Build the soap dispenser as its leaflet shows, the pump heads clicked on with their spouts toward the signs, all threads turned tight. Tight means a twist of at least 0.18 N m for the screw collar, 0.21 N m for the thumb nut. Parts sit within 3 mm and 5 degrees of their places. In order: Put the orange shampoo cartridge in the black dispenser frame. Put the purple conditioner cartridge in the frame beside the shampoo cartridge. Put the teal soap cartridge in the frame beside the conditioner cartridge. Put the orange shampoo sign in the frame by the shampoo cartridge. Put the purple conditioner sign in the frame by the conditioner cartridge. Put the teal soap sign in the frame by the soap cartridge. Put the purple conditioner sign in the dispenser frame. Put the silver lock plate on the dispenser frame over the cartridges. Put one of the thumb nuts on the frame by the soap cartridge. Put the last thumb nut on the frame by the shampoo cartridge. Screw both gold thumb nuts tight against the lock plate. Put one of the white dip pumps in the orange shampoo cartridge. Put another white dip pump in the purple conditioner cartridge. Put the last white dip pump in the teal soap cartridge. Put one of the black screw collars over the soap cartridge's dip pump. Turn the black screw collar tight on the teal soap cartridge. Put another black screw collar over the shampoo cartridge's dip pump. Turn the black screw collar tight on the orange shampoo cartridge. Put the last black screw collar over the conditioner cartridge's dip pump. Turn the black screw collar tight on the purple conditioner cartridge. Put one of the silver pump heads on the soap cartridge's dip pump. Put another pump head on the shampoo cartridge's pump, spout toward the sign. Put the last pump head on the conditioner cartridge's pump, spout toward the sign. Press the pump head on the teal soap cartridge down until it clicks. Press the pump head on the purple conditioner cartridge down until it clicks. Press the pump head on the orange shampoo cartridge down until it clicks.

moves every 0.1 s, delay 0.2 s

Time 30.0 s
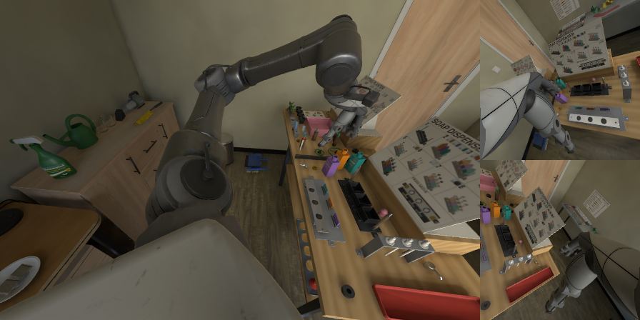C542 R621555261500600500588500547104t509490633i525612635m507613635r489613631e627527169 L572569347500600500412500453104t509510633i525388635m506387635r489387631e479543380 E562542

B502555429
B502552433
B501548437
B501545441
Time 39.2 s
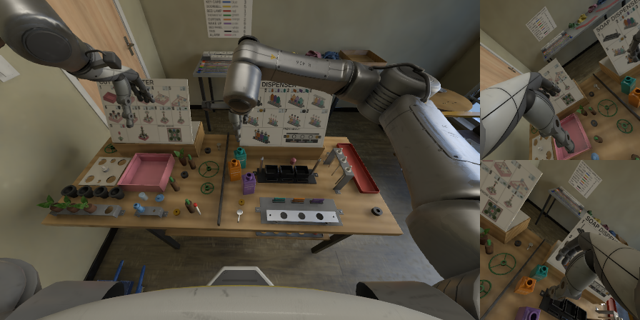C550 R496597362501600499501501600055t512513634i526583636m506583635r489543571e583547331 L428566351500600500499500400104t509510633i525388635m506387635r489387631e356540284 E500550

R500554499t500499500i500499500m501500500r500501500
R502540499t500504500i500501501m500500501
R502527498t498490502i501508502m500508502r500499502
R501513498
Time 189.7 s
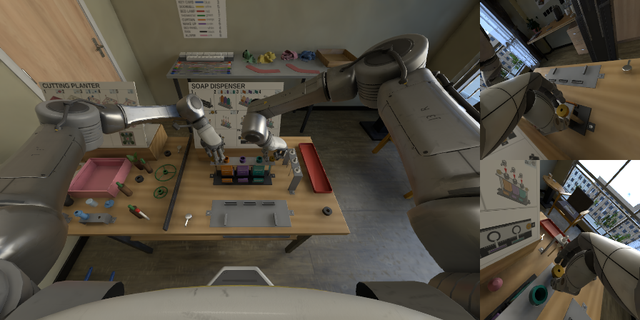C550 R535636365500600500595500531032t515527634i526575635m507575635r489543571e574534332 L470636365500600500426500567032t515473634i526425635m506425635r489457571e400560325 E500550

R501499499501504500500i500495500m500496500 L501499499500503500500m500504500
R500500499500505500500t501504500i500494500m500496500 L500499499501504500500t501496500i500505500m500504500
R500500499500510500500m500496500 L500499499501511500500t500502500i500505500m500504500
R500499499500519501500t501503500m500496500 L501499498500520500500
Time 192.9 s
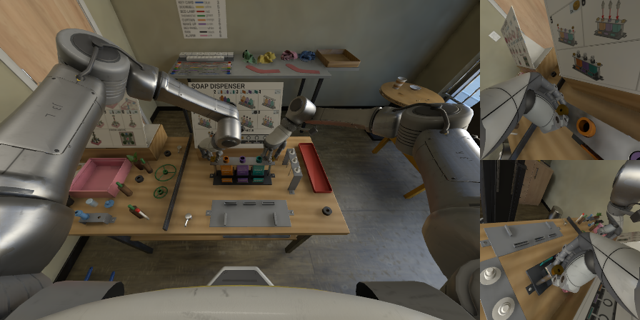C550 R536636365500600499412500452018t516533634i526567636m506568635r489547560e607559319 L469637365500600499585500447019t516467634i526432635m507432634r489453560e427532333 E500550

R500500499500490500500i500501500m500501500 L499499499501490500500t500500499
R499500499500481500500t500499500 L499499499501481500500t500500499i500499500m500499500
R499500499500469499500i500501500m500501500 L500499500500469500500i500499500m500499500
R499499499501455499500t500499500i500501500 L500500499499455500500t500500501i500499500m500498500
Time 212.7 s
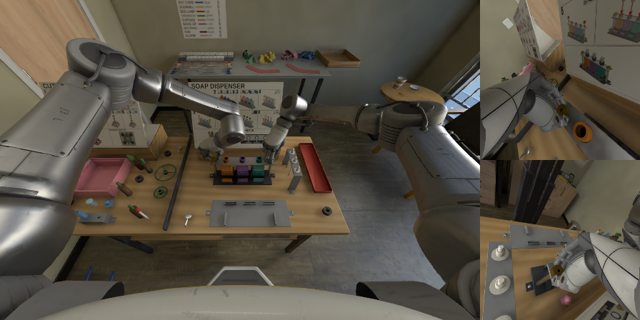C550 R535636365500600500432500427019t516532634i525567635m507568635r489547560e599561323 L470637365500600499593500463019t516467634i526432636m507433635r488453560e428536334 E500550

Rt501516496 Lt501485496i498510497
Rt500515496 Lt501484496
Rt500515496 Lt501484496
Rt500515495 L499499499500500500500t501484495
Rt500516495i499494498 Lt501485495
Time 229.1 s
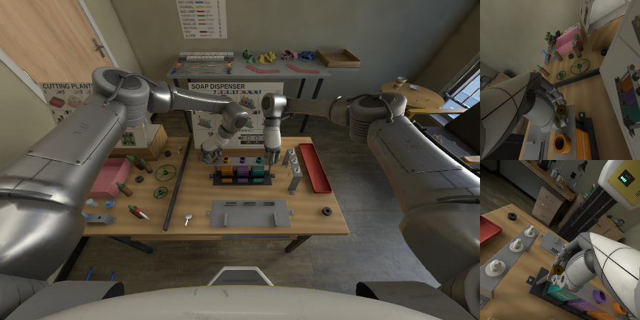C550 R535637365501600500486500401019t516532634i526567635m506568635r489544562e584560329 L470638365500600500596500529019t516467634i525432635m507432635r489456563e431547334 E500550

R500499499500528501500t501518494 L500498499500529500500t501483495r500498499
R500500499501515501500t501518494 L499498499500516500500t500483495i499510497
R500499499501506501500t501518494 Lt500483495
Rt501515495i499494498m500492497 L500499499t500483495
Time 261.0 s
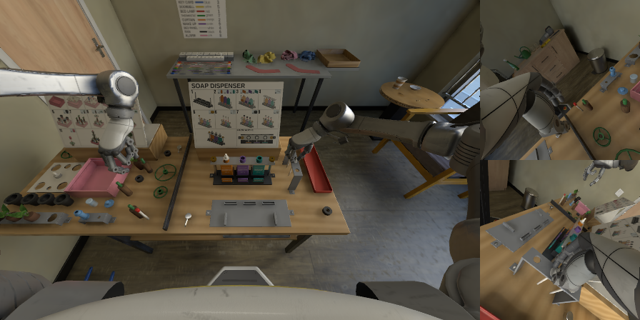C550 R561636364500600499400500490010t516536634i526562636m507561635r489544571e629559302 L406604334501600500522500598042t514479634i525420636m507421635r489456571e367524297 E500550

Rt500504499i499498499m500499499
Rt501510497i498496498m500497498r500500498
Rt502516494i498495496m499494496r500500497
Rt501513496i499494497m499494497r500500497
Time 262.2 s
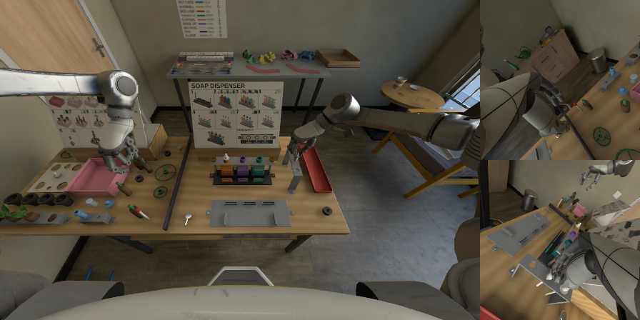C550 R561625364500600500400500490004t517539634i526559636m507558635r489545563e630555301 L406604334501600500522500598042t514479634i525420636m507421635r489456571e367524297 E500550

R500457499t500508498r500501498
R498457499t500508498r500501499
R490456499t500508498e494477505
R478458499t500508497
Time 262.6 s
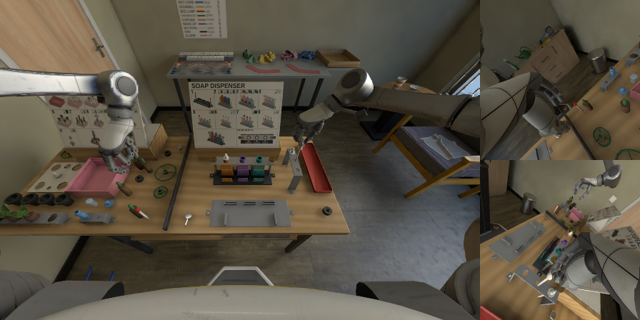C550 R561607364500600500400500490004t517539634i526559635m507558635r489546560e631545299 L406604334501600500522500598042t514479634i525420636m507421635r489456571e367524297 E500550

R462470500t499508497
R449484500t499508497
R444492500t499508498
R443493500t499509498
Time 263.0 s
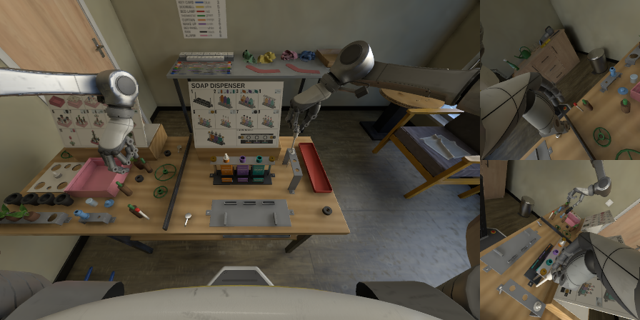C550 R549592364501600499400501490004t517538633i526559635m507558635r489546560e627537303 L406603334501600500522500598042t514479634i525420636m507421635r489456571e367523297 E500550

R443493499t499511497i499493498m500495498
R444494499t500512496i498492497m500495497
R444495499t499513496m500494497
R447498500t499513496
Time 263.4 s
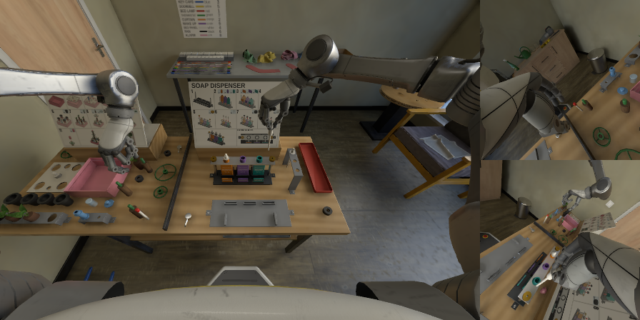C550 R524589365501600499401501490004t517539634i526559636m507558635r489546560e615535314 L407603334501600500522500598042t514479634i525420636m507421635r489456571e367523297 E500550

R459512500t499512496
R475526499t499512496
R490528499t499512496
R499520499t499512496
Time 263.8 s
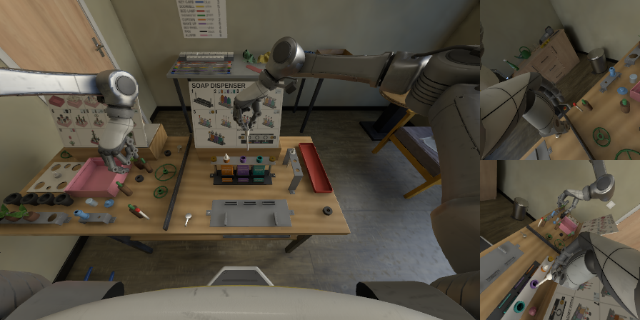C550 R504592365501600499401501490004t517539634i526559636m507558635r489546560e601535323 L407603334501600500522500598042t514479634i525420636m507421635r489456571e368523297 E500550

R502510498t499510497i499493498m499495498
Rt498508497i499495498m499496498
Rt498508497
Rt498508497
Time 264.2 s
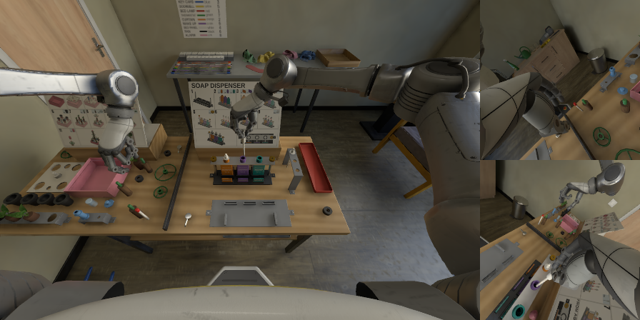C550 R502600365501600499400500490004t517539634i526559636m506558635r489546560e598540325 L407603334501600500522500598042t514479634i525420636m507421635r489456571e367523297 E500550

Rt498508498m500497499
Rt498508498
Rt498509498i498494498
R501499499t498509497i498493498m500496498
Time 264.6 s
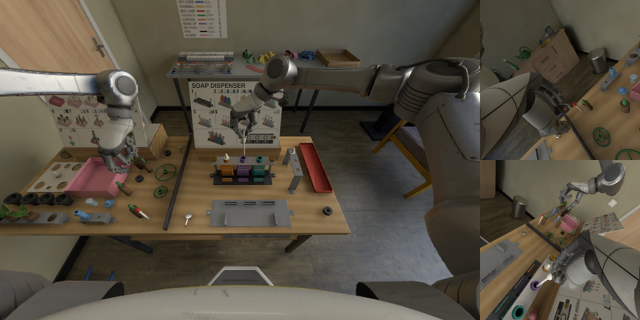C550 R502600365500600499400500490004t517538634i526559635m506558635r489546560e598540325 L407603334501600500522500598042t514479634i525420636m507421635r489456571e368523297 E500550

R502499499500499502500t498509497m500495498
R503500499500499505500t498509497
R504503499500500506500t498509497
R504507499t498510497m500496498
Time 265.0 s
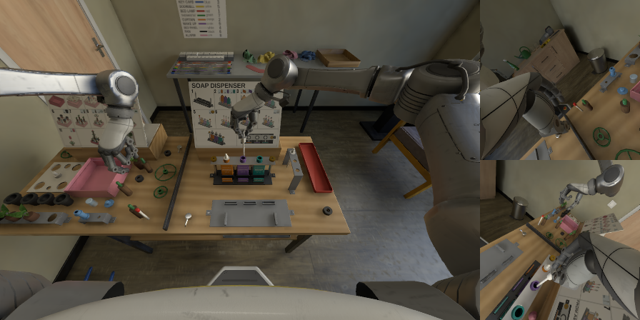C550 R503600365498600499401498489004t517538634i526559636m506558635r489546560e599541325 L407603334501600500522500598042t514479634i525420636m507421635r489456571e368523297 E500550

R502513500t498510497
R500521499t498510497
R500528499t498510497
R501533499t498510497
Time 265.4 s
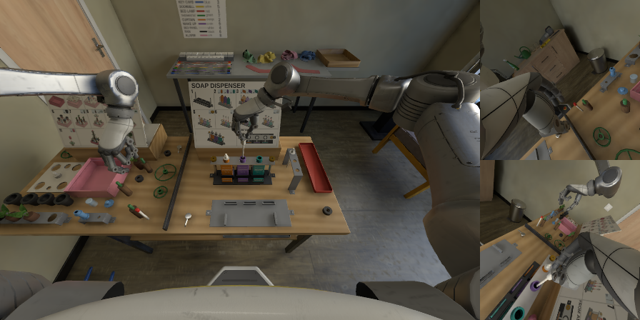C550 R503605365494600499401494490004t517538634i526559636m506558635r489546560e601545324 L407603334501600500522500598042t514479634i525420636m507421635r489456571e367523297 E500550

R501536498t497510497
R502536498t497510497
R501532499t497510497
R501526498t497510497
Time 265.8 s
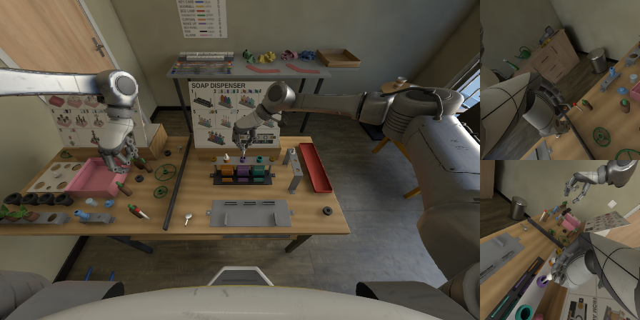C550 R503619365494600499401494490004t517538634i526559636m506558635r489546560e600553324 L407603334501600500522500598042t514479634i525420636m507421635r489456571e367523297 E500550

R501520499t497510497
R501515499t497510497
R501510498t497510497
Rt497510497
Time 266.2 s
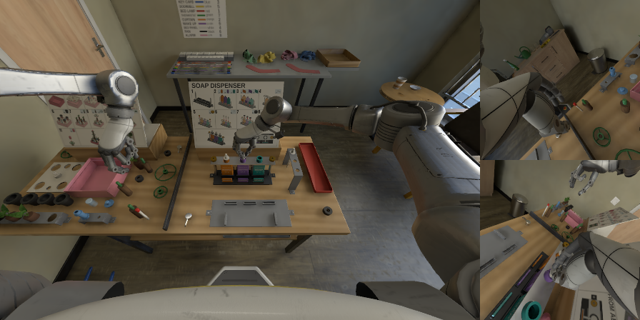C550 R503630365494600499401494490004t517538634i526559636m506557635r489546560e599561324 L407603334501600500522500598042t514479634i525420636m507421635r489456571e367523297 E500550

Rt497510497
Rt497510497
Rt496510497
Rt496510497
Rt496510497
Rt496510497
Rt496510497
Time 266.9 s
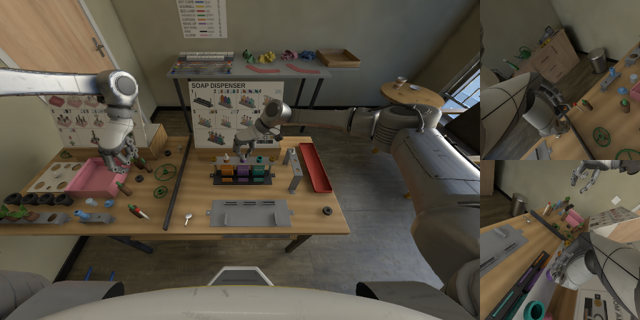C550 R503632365494600499401494490004t517538634i526559636m506557635r489546560e598562324 L407603334501600500522500598042t514479634i525420636m507421635r489456571e367523297 E500550

Rt496510497
R501500500t496510497
Rt496510497
Rt497507498i499495498m500498499
R501499498t499502499i500498499m500499499
Rt500499500i500501500m500501500
hold
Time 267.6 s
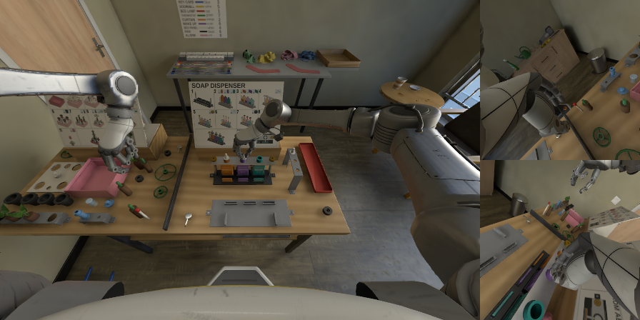C550 R503632366494600499401494490004t517538634i526559636m506558635r489546560e598563324 L407603334501600500522500598042t514479634i525420636m507421635r489456571e367523297 E500550

R501499499t500499500i499501500m500501500
Rt500499500i500501500m500501500
Rt500497500i500503500m500503500
Rt499494500i500509500m500510500r500499503
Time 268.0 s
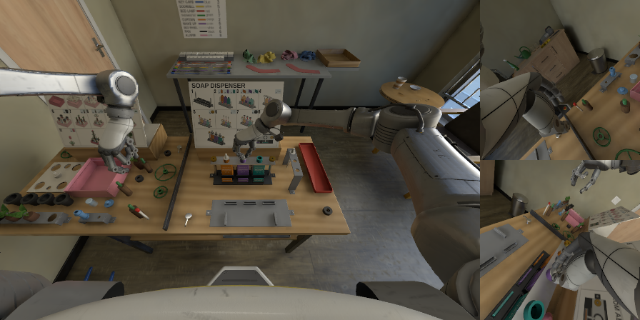C550 R503632365494600499401494490007t516537634i526560636m506559635r489546560e598562324 L407603334501600500522500598042t514479634i525420636m507421635r489456571e367523297 E500550

Rt499491500i500512499m500513500r500498506
Rt498489500i500513499m500513500r500498508
Rt499493500i500508500r500498507
Rt500497500r500499505
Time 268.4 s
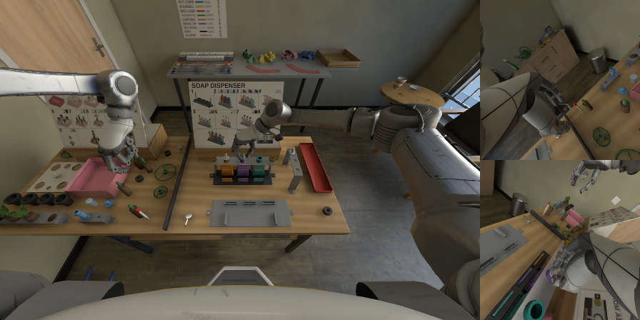C550 R503632365494600499401494490021t515531634i526568636m506568635r489545563e598562324 L407603334501600500522500598042t514479634i525420636m507421635r489456571e367523297 E500550

Rt500501500
hold
Rr500500501
hold
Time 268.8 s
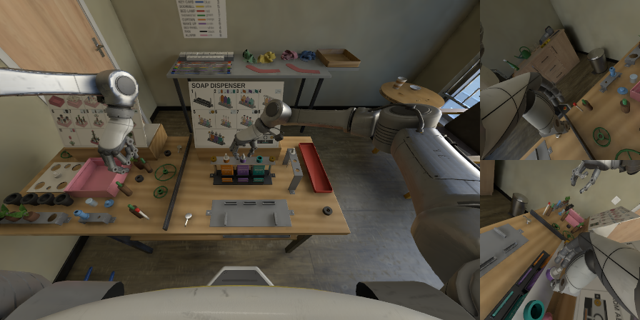C550 R503632365494600499401494490034t514525634i526576636m506575635r489543571e598562324 L407603334501600500522500598042t514479634i525420636m507421635r489456571e367523297 E500550

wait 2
R501497499
R501488499
R503478499
R513473501
R527474504
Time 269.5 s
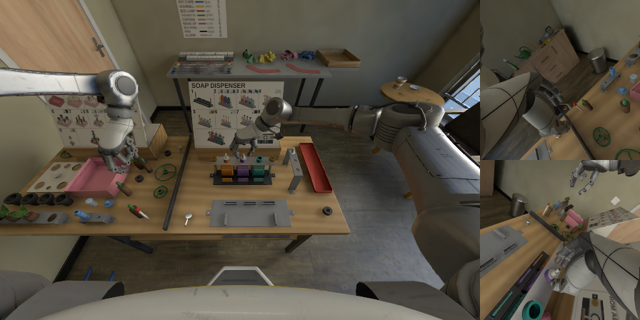C550 R503629365494600499401494490034t514526634i526576636m506575635r489543571e599561324 L407603334501600500522500598042t514479634i525420636m507421635r489456571e367523297 E500550

R545482508500500499500
R558491510500500498500
R564496512500500498500
R564497512500500498500
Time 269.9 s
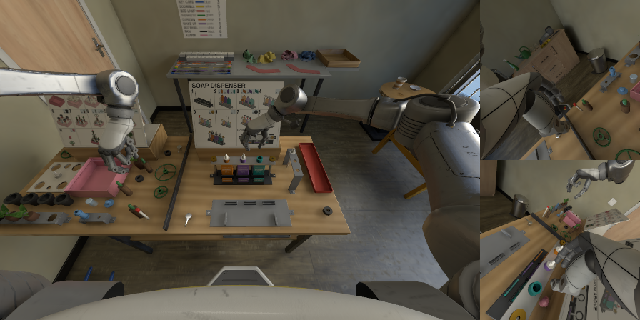C550 R518620368495600500401495490034t514526634i526576636m506575635r489543571e606555320 L407603334501600500522500598042t514479634i525420636m507421635r489456571e368523297 E500550

R564497512500500498500
R562497512500500497500
R558501511
R550506509500500498500
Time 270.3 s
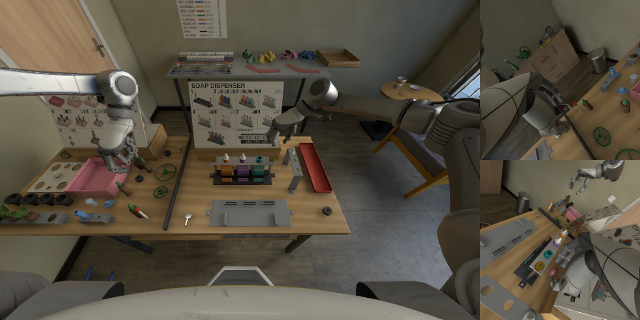C550 R545619374498600500401498490034t514526634i526576636m506575635r489543571e618554312 L406603334501600500522500598042t514479634i525420636m507421635r489456571e367523297 E500550

R530514505
R510519501
R500514499
hold
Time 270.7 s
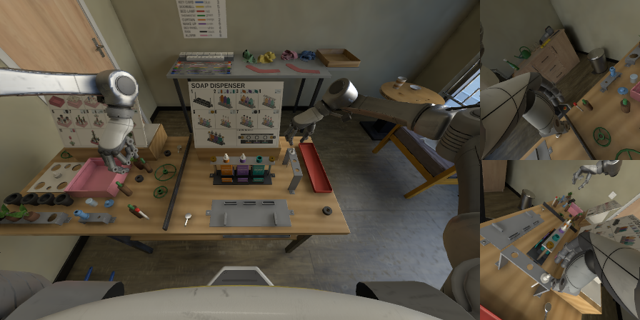C550 R562623377499600500401499490034t514526634i526576636m506575635r489543571e622555308 L406603334501600500522500598042t514479634i525420636m507421635r489456571e367523297 E500550

hold
hold
hold
hold
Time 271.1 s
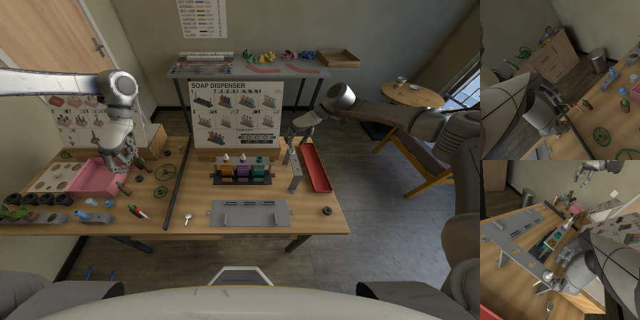C550 R562625377500600500401500490034t514526634i526576636m506575635r489543571e622557308 L407603334501600500522500598042t514479634i525420636m507421635r489456571e367523297 E500550

R499499499
hold
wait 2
R499506498t501503500i500496500m501497500
R498513498t501505500i500494500m501496500
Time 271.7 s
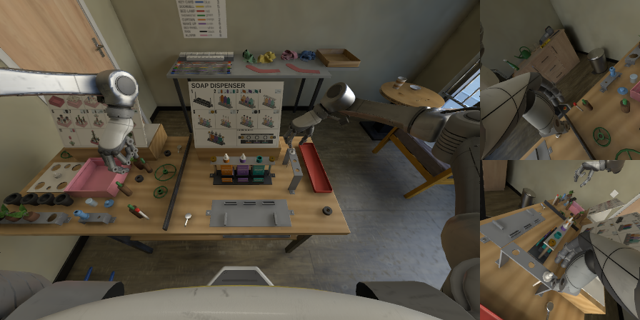C550 R562625377500600500401500490034t514526634i526576636m506575635r489543571e622557308 L407603334501600500522500598042t514479634i525420636m507421635r489456571e367523297 E500550

R499516498i500494500m500496500
R500516498t501504500i500494500m500495500
R500515498t501504500i500494500m500495500
R500513499i500494500m500495500
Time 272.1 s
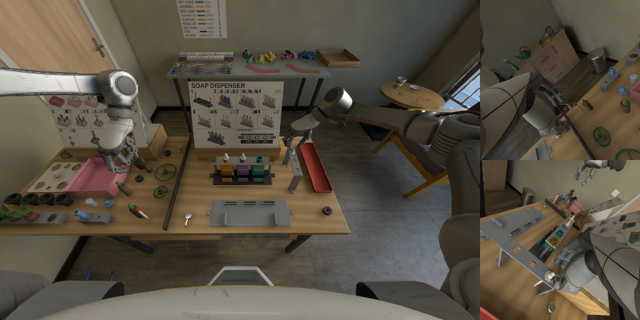C550 R561630377500600500401500490025t515530634i526571636m507572635r489543571e621559309 L406603334501600500522500598042t514479634i525420636m507421635r489456571e367523297 E500550

R500507499t501503500i500494500m500495500
Rt501503500i500494499m500495500
Rt501504500i500494499m500495500
Ri500494500m500495500
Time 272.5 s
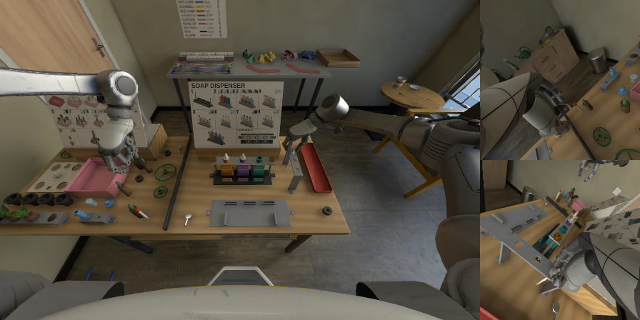C550 R561636377500600500401500490015t516534634i526564636m507566635r489543571e620563309 L406603334501600500522500598042t514479634i525420636m507421635r489456571e367523297 E500550

Rt501504500m500495500
Rt500499500i500501500m500495500
Rt500503499i499498499m500499499
Rt501509497i499495498m500497498r500500498
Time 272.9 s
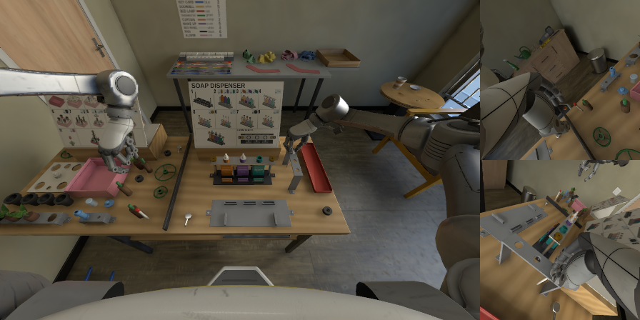C550 R561636377500600500401500490007t516536634i526558636m507560635r489543571e621563309 L406603334501600500522500598042t514479634i525420636m507421635r489456571e367523297 E500550

Rt501513496i498493498m499497497r500500497
Rt501512497m499496498r500500497
R500498499t501511497r500500497
R500488499t501510497r500500497
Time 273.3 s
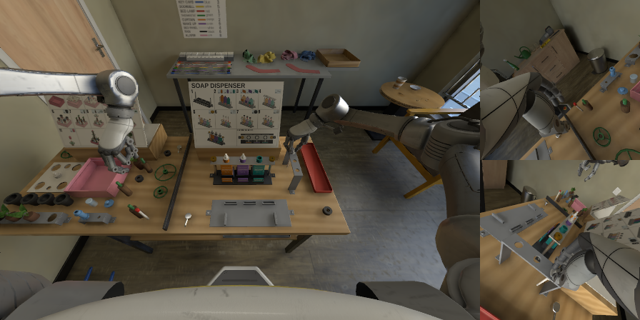C550 R561636377500600500401500490005t516537634i526557636m507559635r489543570e621563309 L406603334501600500522500598042t514479634i525420636m507421635r489456571e367523297 E500550

R500476499t500510497i499493497m500495498r500500497
R500466499t500510497r500501497
R500459498t500510497r500501497
R500456498t500511497r500501497
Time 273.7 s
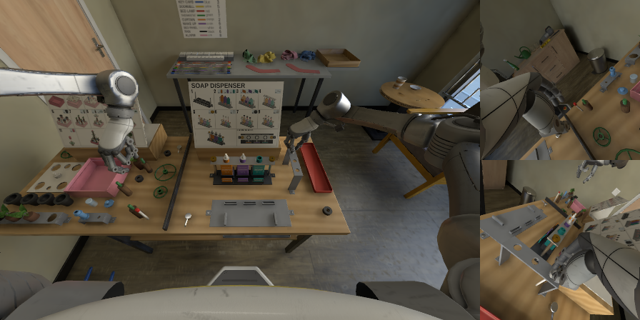C550 R561631377500600500401500490004t517538634i526557636m506559635r489543566e621560308 L406603334501600500522500598042t514479634i525420636m507421635r489456571e367523297 E500550

R500456499t500511496r500501497
R500456499500500500500t500512496i498493498m500494497
R498456498t500513496m500493497r500501498e499476501
R487458495t500513496r500502499
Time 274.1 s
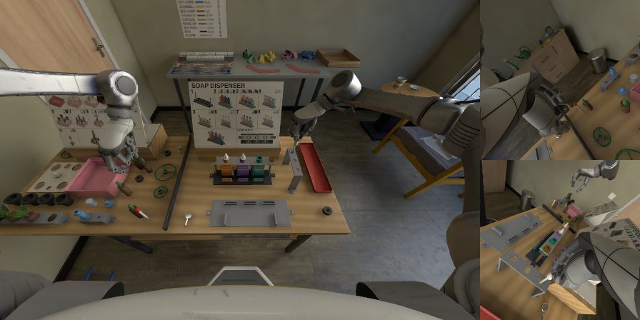C550 R561613377500600500401500490003t517539634i526556635m506559635r489545562e623551308 L406603334501600500522500598042t514479634i525420636m507421635r489456571e367523297 E500550

R473463491t500513496i497492497
R459477487t500513496
R448491484499500499500t500513496
R444498483t500514496i498492497
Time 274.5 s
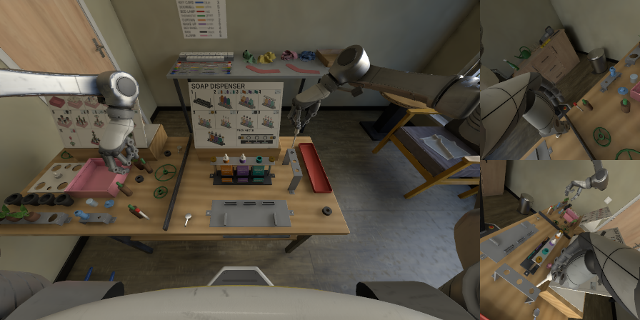C550 R555596375500600500401500490003t517539634i526556636m507559635r489547560e623541308 L406604334501600500522500598042t514479634i525420636m507421635r489456571e367524297 E500550

R444500483t500514495
R450504483t500514495
R459508486t500514495
R476513491t500514495
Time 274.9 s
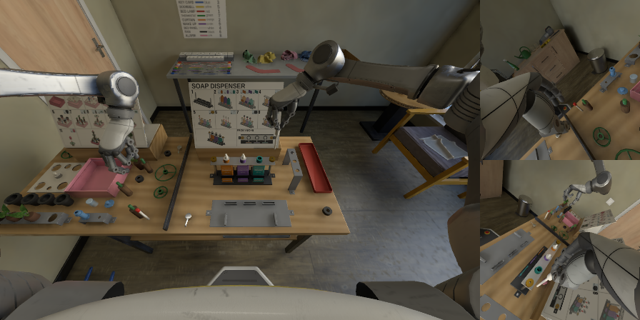C550 R532594369502600499401502490003t517539634i526556636m507559635r489547560e616539314 L407604334501600500522500598042t514479634i525420636m507421635r489456571e367524297 E500550

R493516496t500514495
R502511499t500514495
Rt500514495
Rt500514495
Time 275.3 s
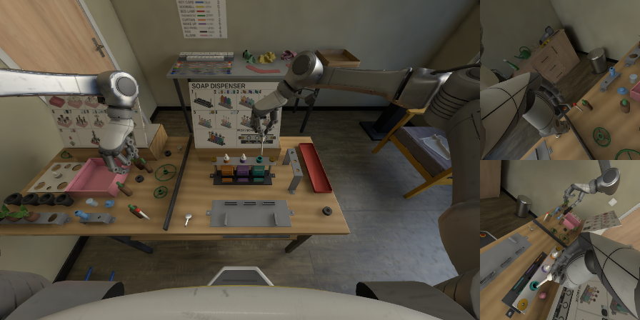C550 R521599365502600499401501490003t517539634i526556636m507559635r489547560e611541318 L407604334501600500522500598042t514479634i525420636m507421635r489456571e368524297 E500550

Rt500514495
Rt499513495
Rt499513495
Rt499514496
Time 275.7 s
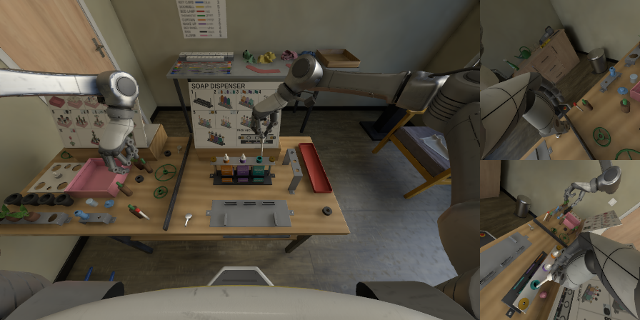C550 R521600365501600499401501490003t517539634i526556636m507559635r489547560e611541318 L407604334501600500522500598042t514479634i525420636m507421635r489456571e367524297 E500550

Rt499514496
Rt499514496
R501499498t499514495
Rt499514495
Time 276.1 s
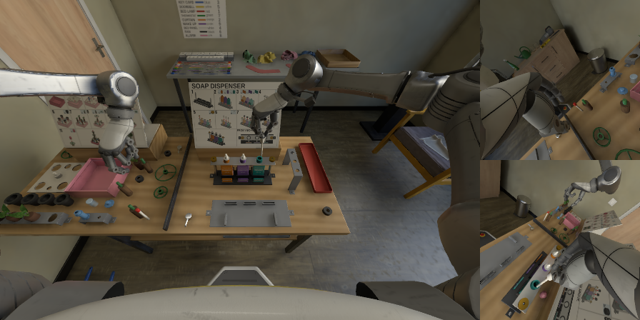C550 R521600365501600499401501490003t517539634i526556636m507559635r489547560e611541318 L407604334501600500522500598042t514479634i525420636m507421635r489456571e367524297 E500550

Rt499514495
R501499499t499513495
Rt499513495
R501499499499500502500t499513495
R502500499498500506500t499514496
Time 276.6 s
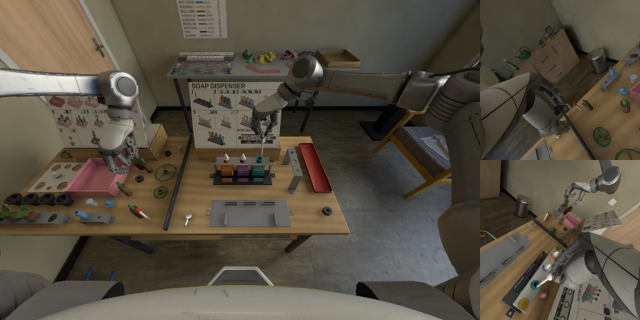C550 R521600365501600499401501490003t517539634i526556636m507559635r489547560e611541317 L407604334501600500522500598042t514479634i525420636m507421635r489456571e367524297 E500550

R503503499498501506500t499514496
R502507498t499514496
R501514498t499514495
R500521498t499514495
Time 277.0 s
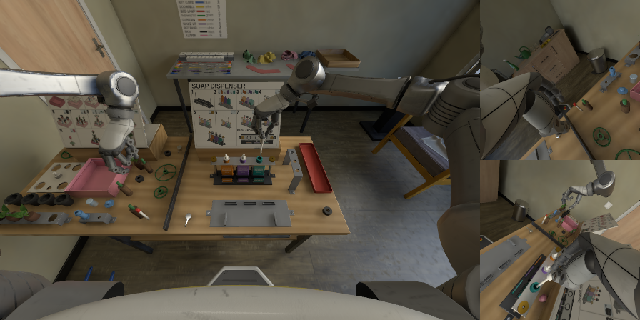C550 R521601365495600497401495490003t517539634i526556636m507559635r489547560e613545316 L407604334501600500522500598042t514479634i525420636m507421635r489456571e367524297 E500550

R500528499t499514495
R501533499t498513495
R501535499t498513495
R501536499t498513495
